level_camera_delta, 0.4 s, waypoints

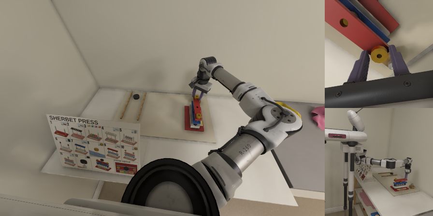R 223 512 526, 0 100 0, -76 0 65, 37. Base. Head 7 50. Camera 1460, 0 77 64, 100 0 0

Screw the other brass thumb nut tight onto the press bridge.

R500500500500436500500 B500500500
